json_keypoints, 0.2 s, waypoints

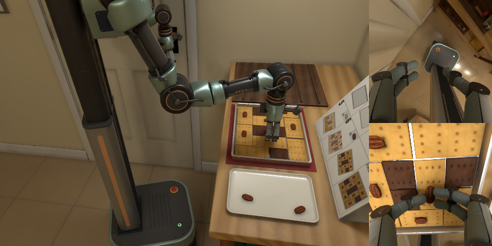R 496 -268 39, -1 0 -100, -33 -95 0, 11, tips 0 -16 129, 12 13 130, -12 13 131. L 200 244 97, 0 0 -100, 34 -94 0, 45, tips 0 32 145, 12 -30 146, -12 -30 146. Base. Camera 124 -991 728, 8 78 -62, 99 -15 -6
{"right": {"points": [496.7, -268.6, 159.1, 501.2, -253.5, 39.1, 491.0, -283.2, 39.1], "thumb": [0.0, -15.9, 129.3], "index": [11.5, 12.7, 130.4], "middle": [-11.5, 12.6, 130.8]}, "left": {"points": [199.9, 243.9, 216.9, 211.4, 213.5, 96.9, 189.0, 275.0, 97.0], "thumb": [0.0, 32.1, 145.4], "index": [11.5, -30.4, 146.3], "middle": [-11.5, -30.4, 146.4]}, "base": [0.0, 0.0, 0.000]}

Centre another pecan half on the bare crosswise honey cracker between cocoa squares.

{"right": {"points": [497.3, -269.7, 158.1, 501.5, -255.9, 38.1, 492.1, -283.2, 38.1], "thumb": [0.0, -14.1, 128.3], "index": [11.5, 12.5, 130.4], "middle": [-11.5, 10.5, 129.7]}, "left": {"points": [199.9, 243.8, 216.9, 211.5, 213.0, 96.9, 188.8, 275.1, 97.0], "index": [11.5, -30.7, 146.3], "middle": [-11.5, -30.7, 146.4]}}
